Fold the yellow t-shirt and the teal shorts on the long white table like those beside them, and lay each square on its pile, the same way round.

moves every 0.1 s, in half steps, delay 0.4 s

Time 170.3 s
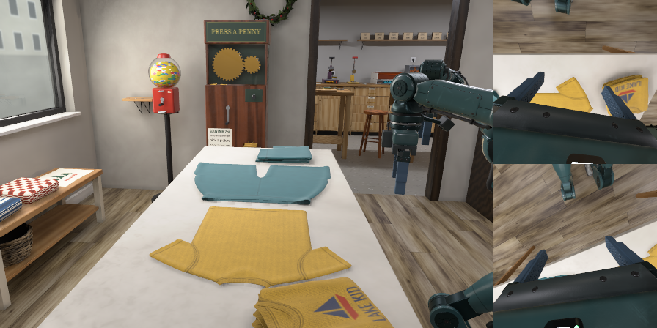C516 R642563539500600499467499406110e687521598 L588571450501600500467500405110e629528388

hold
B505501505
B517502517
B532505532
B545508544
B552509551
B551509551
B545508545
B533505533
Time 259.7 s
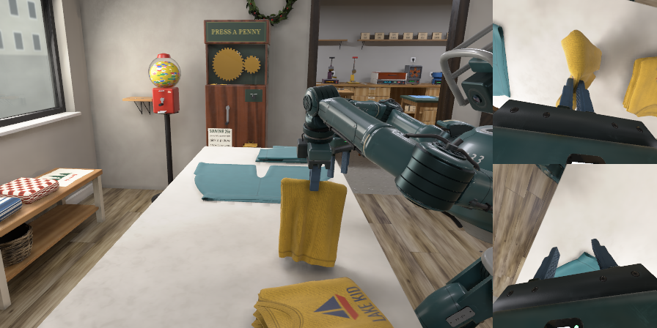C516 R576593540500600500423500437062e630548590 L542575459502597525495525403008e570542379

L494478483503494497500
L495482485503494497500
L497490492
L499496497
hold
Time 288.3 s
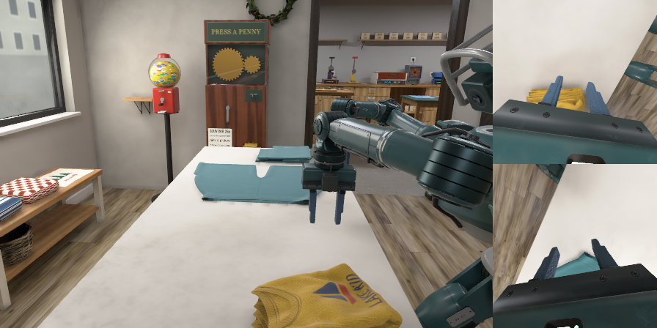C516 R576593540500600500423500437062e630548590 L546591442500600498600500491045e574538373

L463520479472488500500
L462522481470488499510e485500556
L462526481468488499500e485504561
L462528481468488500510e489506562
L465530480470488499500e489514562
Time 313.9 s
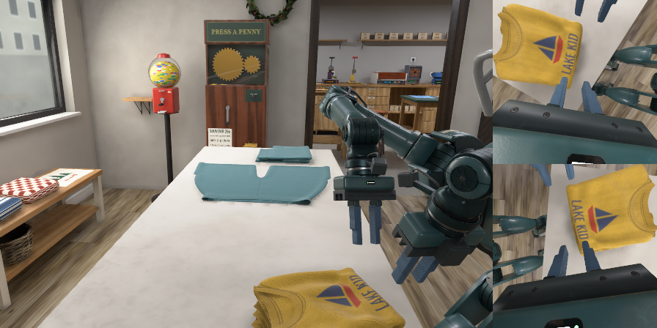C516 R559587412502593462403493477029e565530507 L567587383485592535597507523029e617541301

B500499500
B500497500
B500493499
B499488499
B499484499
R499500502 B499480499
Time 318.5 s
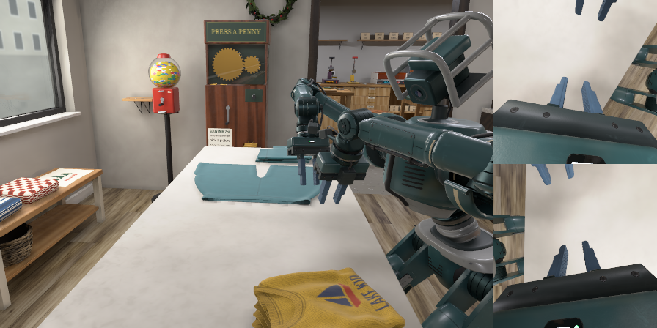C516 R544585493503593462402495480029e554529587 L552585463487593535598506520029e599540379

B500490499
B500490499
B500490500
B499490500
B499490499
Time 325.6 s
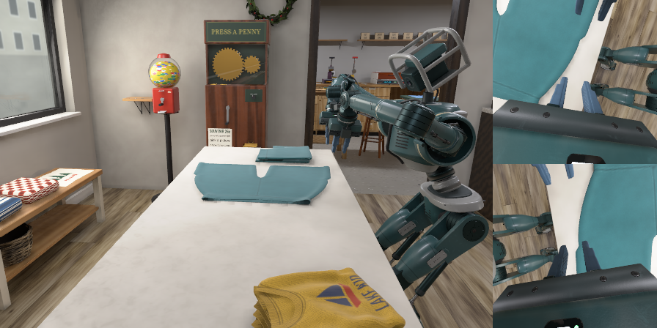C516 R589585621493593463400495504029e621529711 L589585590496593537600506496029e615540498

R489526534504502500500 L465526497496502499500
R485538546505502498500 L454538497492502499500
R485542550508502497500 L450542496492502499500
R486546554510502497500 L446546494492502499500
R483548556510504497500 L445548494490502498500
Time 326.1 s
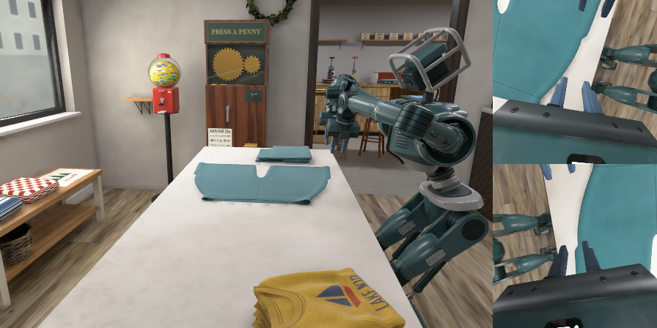C516 R588587623494593464400495504029e621530711 L586587589497593537600505496029e614541498

R484550554510504497500 L446550494490502498500
R485550550510502497500e506516513 L450550496490502498500
R489550541511502498500e500510504 L458550497490502498500
R490548532511504498500e494510500 L467548498489504500500
R491548522510504495500e488510493 L477548498487504499500
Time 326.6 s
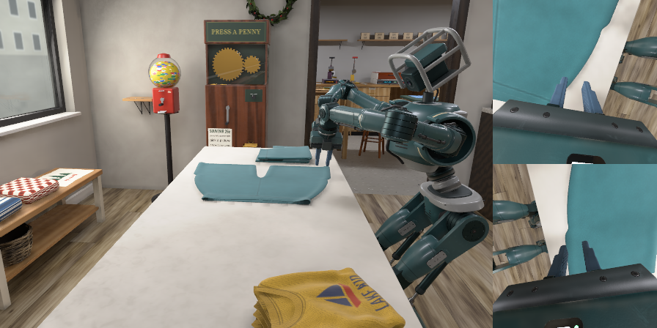C516 R584599638496596471400498507029e623537718 L572599588499596529600503493029e607545504

R495544513510502497500 L485544499490502498500
R498540506507502498500 L494542498e491508514
R499536502 L498536499e496506505
R500534500 L500532500e497510501
R500528500 L500528500e498512499
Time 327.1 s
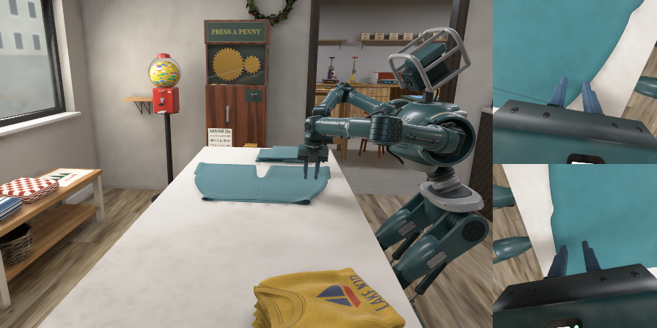C516 R582613647498598481400500509029e622540719 L563613588502598519600500490029e601550512

R500522500 L500522500e497510501
R500518500 L500518500e497510501
R500514500 L500516500
R500512500 L500512500
R501510498 L500510500
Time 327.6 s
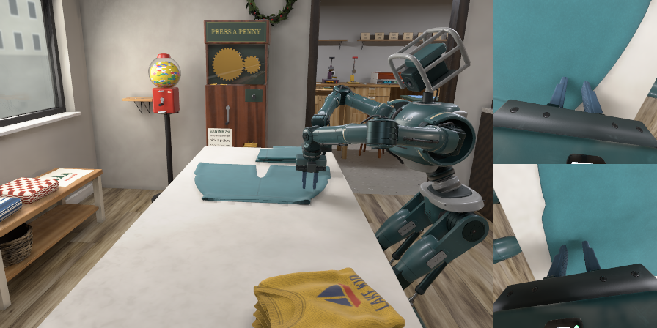C516 R582622647499599483401500510029e619543717 L563622587502598518600500490029e599553514

R500508500 L500506500
L500506500
hold
hold
R504506500 L504506500
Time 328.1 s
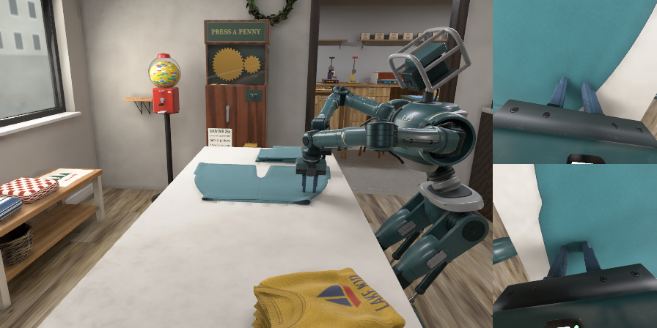C516 R582625647498599483401500510029e618545717 L563625587502598518600500490029e599555514

R511506500 L511506498
R516506498 L518506498
R520506499 L522506498498500499500
R520506499 L522506498
R520506499 L522506498
R520506499 L520506497
R515506499 L519506496
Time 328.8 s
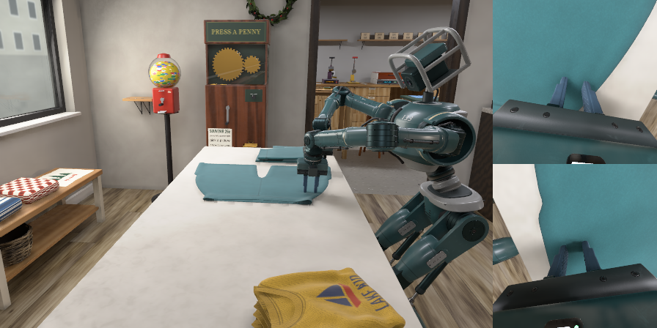C516 R583625647498599483401500510029e619545717 L564625587501598518600500490028e599555513

R511506500
hold
hold
hold
R508506501 L509506499
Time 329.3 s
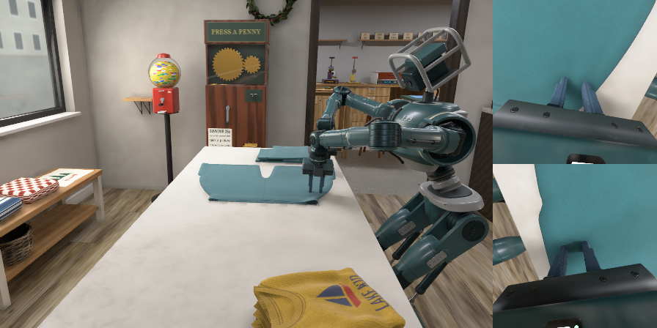C516 R587625646498598483401500510028e620544718 L569625587501598517600501490028e601554511

R513506501 L516506498
R517506500 L520506497
R520506499 L522506498
R522506498 L525506497
R524506499 L527506496
R526506499 L529506496
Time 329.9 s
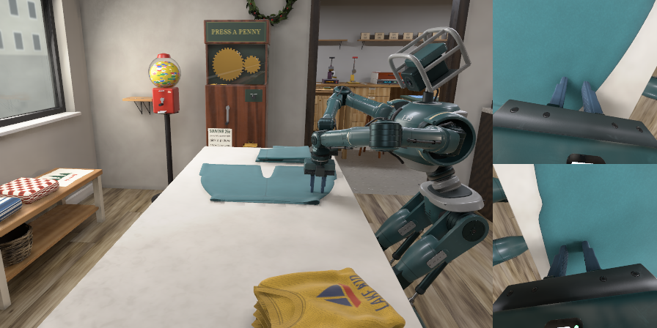C516 R588625646498598483401500510028e621544719 L571625587501598517600500490028e601554511

R526506499 L529506496
R526506499 L529506496
R526506499 L529506496
R523506500 L527506497
R522506500 L524506499
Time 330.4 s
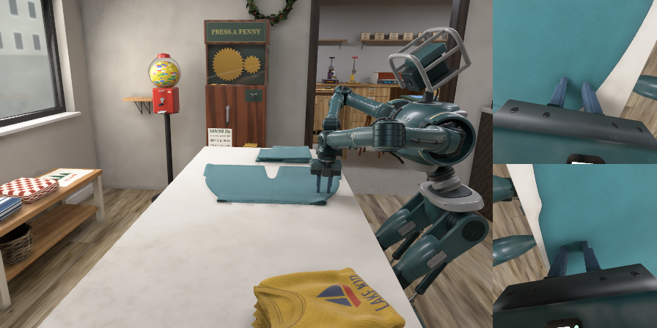C516 R594625646498598483401499510028e622544720 L577625586501598517600501490028e603553508

R517506500 L520506497
R515506499e502496501 L519506496
R511506500e501496498
Le500498500
hold
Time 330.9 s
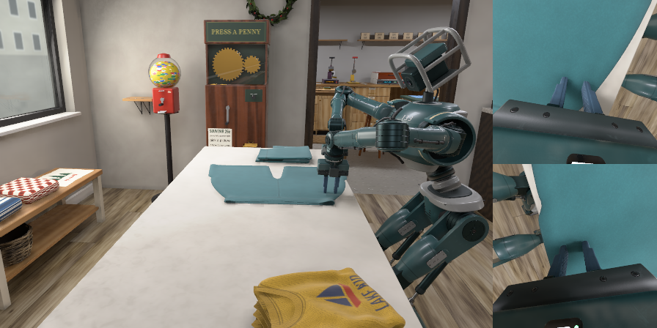C516 R599625645498598483401499510028e623544721 L583625586501598517600501490028e604553506

hold
R504504501 L504500500
R502500501 L504496500
R502494501 L502490501
R502488501 L500484500
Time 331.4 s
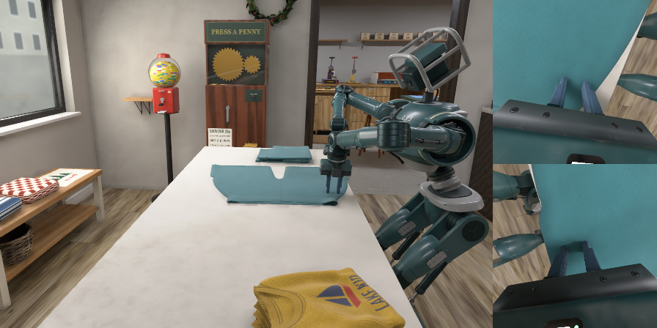C516 R601625645498598483401500510028e623543721 L585625585501598517600500490028e605553505

R502480501 L500480500
R500474500 L500476500
R499468502504502500500 L496474499502498501500
R497462507509506499503 L494472500504498500503
R492450521511508498500 L482468502506496500500
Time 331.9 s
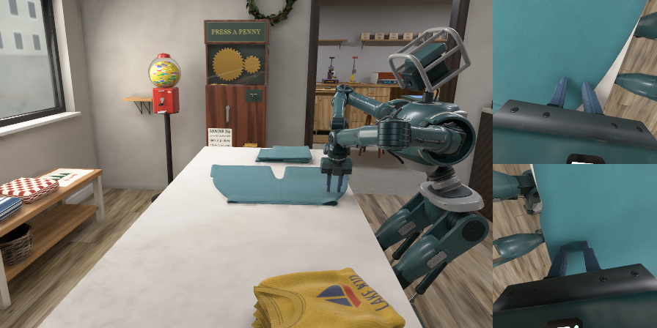C516 R601624645498599483401500510029e624543721 L586623585502599517600500490029e605552505

R486440535516510498500 L468464505507496498503
R480432548519512496500e525466501 L459462508507496498500
R477426555519512496503e529466503 L452462507507494498500e497488507
R476426562519512496500 L450466507508494501500e496488509
R478430562520512497500 L452470507508494501504
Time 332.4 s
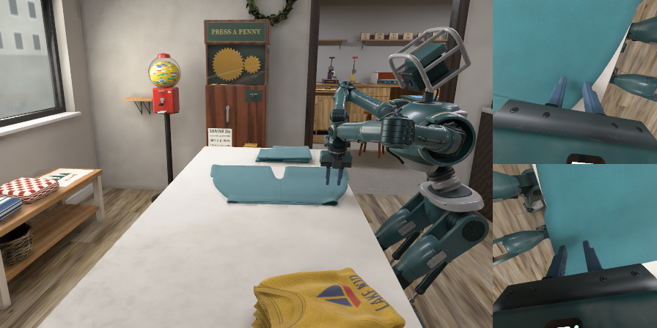C516 R601614647499599488401500514032e627538721 L584615585501598520600500492032e606549504

R479436560519512495500 L457476507508494501500
R480442559517512494503 L460480504506496500500
R480446557517510496500 L464484505506496500500
R481450555517510496500 L466486506506494500500
R481454555515510495500 L466486504506494500500
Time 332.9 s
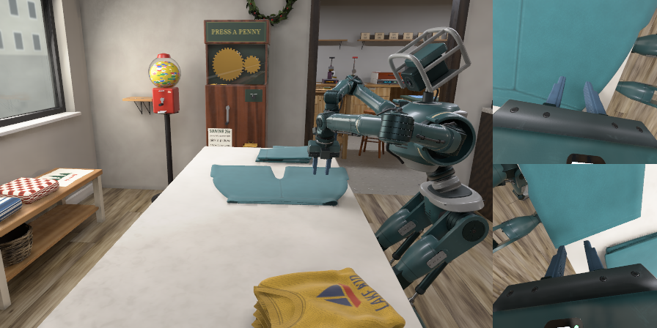C516 R595594663501600505403500525035e634531723 L571606587501596527600500497036e606547506

R482458553514508497500e508486495 L469488503506494500503
R483464549512506496500e507486494 L473492503506496500500
R485468546512506496503 L476494501506496500500
R487474540510506497500 L478494502
R490478532507506498500 L481496504502498501500
